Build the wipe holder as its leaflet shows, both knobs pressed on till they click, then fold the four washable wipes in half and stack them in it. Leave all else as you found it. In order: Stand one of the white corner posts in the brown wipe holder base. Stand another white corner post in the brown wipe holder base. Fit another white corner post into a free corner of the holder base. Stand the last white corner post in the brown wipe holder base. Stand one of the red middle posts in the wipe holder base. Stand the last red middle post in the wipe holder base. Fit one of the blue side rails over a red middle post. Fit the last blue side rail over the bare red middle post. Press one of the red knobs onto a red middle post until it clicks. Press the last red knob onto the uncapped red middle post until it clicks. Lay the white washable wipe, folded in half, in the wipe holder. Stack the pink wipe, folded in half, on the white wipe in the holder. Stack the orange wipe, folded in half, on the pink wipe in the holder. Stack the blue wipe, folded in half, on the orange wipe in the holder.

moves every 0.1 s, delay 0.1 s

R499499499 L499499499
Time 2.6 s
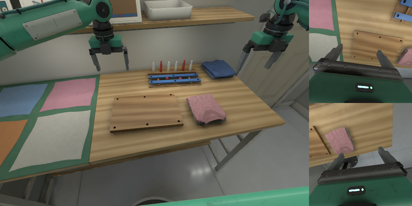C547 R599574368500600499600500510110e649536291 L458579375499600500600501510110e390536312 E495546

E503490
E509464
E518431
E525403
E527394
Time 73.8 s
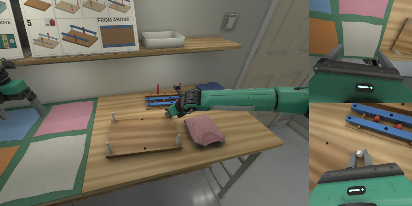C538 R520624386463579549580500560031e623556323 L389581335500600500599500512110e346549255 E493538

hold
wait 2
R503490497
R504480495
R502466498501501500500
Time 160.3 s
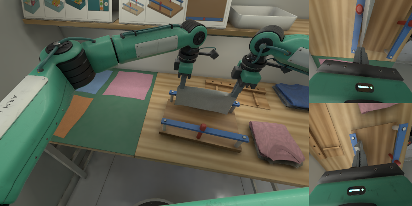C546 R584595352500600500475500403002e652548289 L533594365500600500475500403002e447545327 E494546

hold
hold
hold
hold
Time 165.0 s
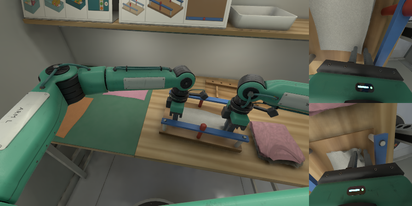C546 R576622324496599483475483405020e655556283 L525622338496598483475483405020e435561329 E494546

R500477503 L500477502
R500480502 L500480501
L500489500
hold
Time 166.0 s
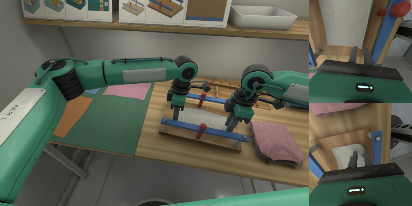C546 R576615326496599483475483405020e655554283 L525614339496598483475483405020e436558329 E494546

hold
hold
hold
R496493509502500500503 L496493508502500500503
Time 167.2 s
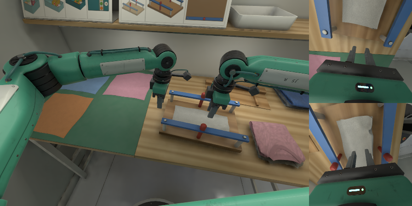C546 R557609340497600495475495403028e643549303 L507608353498600496475496403028e419552326 E494546

R451499515504500501503e462494537 L450499515504500501503
R451499515 L451500515502500502500
R451499516501500502500 L451500516501500502500
R450501517501500503500 L450502517501500502500
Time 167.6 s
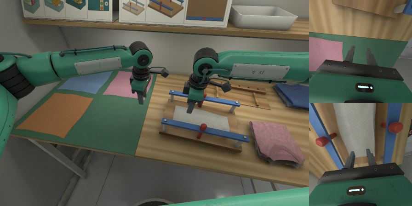C546 R537609347497600501475500403036e627545319 L486608360497600501475500403036e403551321 E494546

R451503517501500503504 L450502518501500502504
R451503517501500502500 L451503517
R453503518501500502500e457501522 L453504517500500502500e479501489
R457505518501500502500 L456505518501500502500e483500490
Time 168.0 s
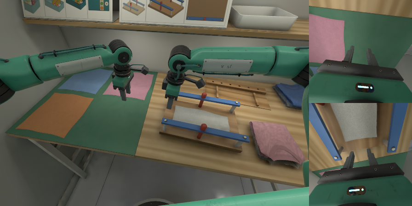C546 R517610355494600501475500403040e610546330 L466610368494600502475500403040e391553315 E494546

R461505519501500502500 L461505520501500503500
R467506524501499502500 L467507523
R472506530501499502500 L472507528501499502500
R478509538501499502500 L476508535501498502500
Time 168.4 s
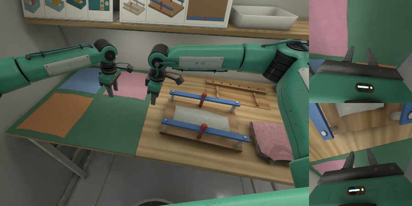C546 R501612363492600502475500403040e595548337 L450612376492600502475500403040e386553312 E494546

R482509544501498502500 L480509541501498502500
R486510549501498502500 L485510545501498502500e527506515
R489510551501498502500 L489510547501498502500e535507518
R493508549501498502500 L493508545501498502500e541506519
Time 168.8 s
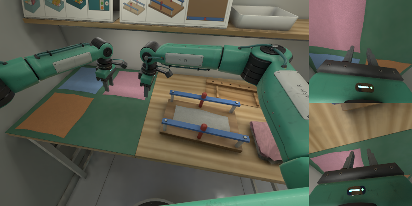C546 R492616381489599502477500403040e582552340 L441616393489599502477500403040e392556316 E494546

R497507547 L496508543
R500507543501498501500 L499507541501499501500
R501505539 L501507537501499501500
R503504531501499501500 L503505530
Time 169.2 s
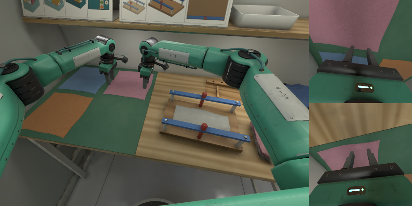C546 R490620401487599502480499402040e570557342 L438620411488599502480499402040e409558323 E494546

R504502523 L504503522502499502500
R504501513 L503500511
L502499501501500501500
hold
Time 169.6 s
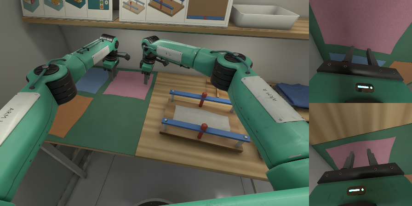C547 R490622411486599502481499402040e562559342 L439622421486599502481500402040e429561327 E494546

hold
L501499497
hold
R501499499
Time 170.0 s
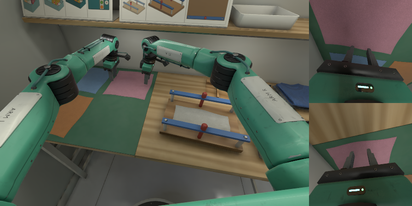C547 R490622411486599502481500402040e562559342 L439622422486599503481500402040e429562328 E494546

R502499499
hold
hold
hold
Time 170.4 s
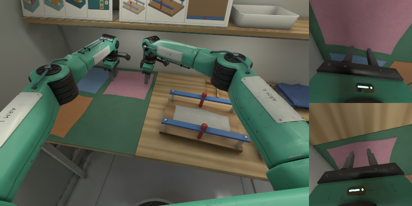C547 R491622411486599503481500402040e562559342 L439622422486599503481500402040e430562328 E494546

R499504499 L500503497
R498509499 L500508496
R498513499 L501511496
R499511500501499500500 L500509496500499500500
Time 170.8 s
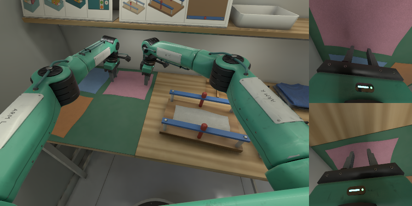C546 R490624411486599502481500402040e561560342 L439624422486599503481500402040e430563328 E494546

R499507499 L500505496
L500501496
hold
hold
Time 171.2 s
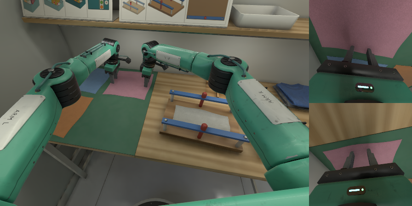C547 R490627412486599503482500402040e561562342 L439627422486599502481500402040e430564328 E494546

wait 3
R501501499 L500501496
R501502499 L500502496
R500503498 L500503497
R500503498 L500502497
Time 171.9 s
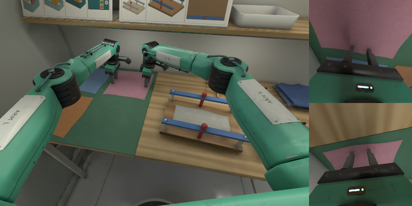C547 R490628412486599503482500402040e561562342 L439628421486599502482500402040e430565328 E494546

R500503498 L501502496
R500503499 L500503496
R500502499
R501502499500500500495 L500503496500500500493
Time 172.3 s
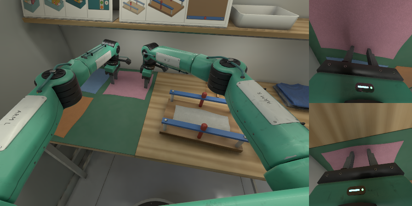C546 R490630412486599503482500402040e561563342 L439628422486599503482500402040e431565328 E494546

R500503499
R501503500500500500497
hold
R501503501500500500496 L501503498500500500496
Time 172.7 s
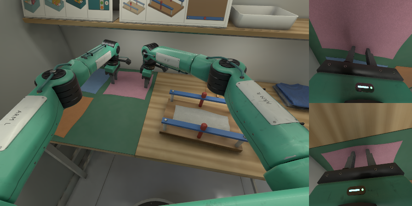C546 R490630412486599502482500402033e560564342 L439628422486599503482500402033e431565328 E494546

hold
hold
R501502500
R501502500501501500494 L500503497500501500493
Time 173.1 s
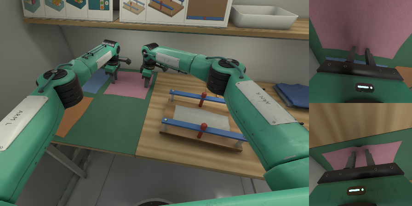C546 R490630412486599502482500402030e560564342 L439628422486599503482500402030e432565328 E494546

hold
R501503500 L500502497
hold
R501502500500500500494 L500502498500500500496
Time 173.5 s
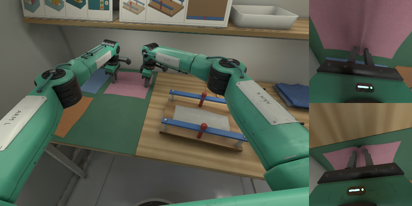C546 R490630412486599503481500402024e560564342 L439628422486599503481500402023e431565328 E494546

hold
hold
L500503497
R501503500501500500495 L500503497500500500494
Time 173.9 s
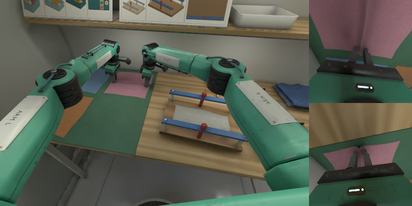C546 R490630412486599502481500402019e560564342 L439628422486599503481500402020e431565328 E494546

hold
L500502498
hold
R501502500500500500495 L500503497500500500496
